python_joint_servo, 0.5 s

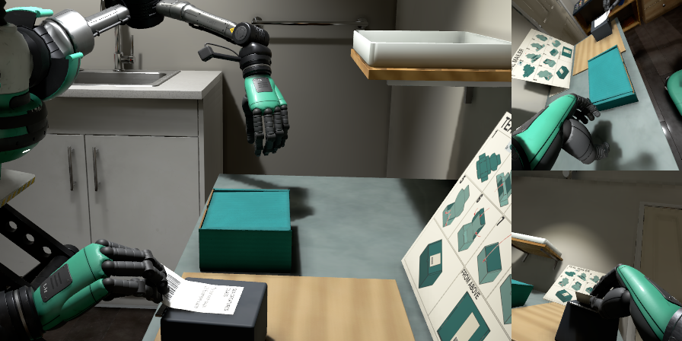R joints 147 142 -145 107 -12 43 81, 425 -407 906, 77 52 -37, 47 -5 88, 0, tips 15 43 123, 20 54 125, 5 54 125, -12 56 120, -28 54 109. L joints 133 49 -127 98 -53 53 143, 525 167 949, -4 14 -99, -36 92 15, 50, tips 15 -14 124, 21 -79 125, 4 -80 125, -12 -80 122, -27 -82 109. Torso joints 205. Base. Camera 583 -1133 1245, -4 96 -26, 100 5 1
right.servo_j([2.564, 2.487, -2.535, 1.871, -0.212, 0.751, 1.409])
right.gripper.move(0.000)
right.move_thumb(0.015, 0.043, 0.123)
right.move_index(0.020, 0.054, 0.125)
right.move_middle(0.005, 0.054, 0.125)
right.move_ring(-0.012, 0.056, 0.120)
right.move_little(-0.028, 0.054, 0.109)
left.servo_j([2.328, 0.852, -2.221, 1.710, -0.933, 0.920, 2.503])
left.gripper.move(0.050)
left.move_thumb(0.015, -0.014, 0.124)
left.move_index(0.021, -0.079, 0.125)
left.move_middle(0.004, -0.080, 0.125)
left.move_ring(-0.012, -0.080, 0.122)
left.move_little(-0.027, -0.082, 0.109)
torso.move(0.205)
base.move(0.000, 0.000, 0.000)

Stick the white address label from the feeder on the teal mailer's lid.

right.servo_j([2.411, 2.361, -2.416, 1.975, -0.008, 0.656, 1.360])
right.move_thumb(0.016, 0.053, 0.119)
right.move_index(0.020, 0.046, 0.122)
right.move_middle(0.005, 0.050, 0.123)
right.move_ring(-0.012, 0.056, 0.121)
right.move_little(-0.027, 0.054, 0.109)
left.servo_j([2.327, 0.853, -2.222, 1.710, -0.934, 0.919, 2.502])
left.move_little(-0.027, -0.083, 0.109)
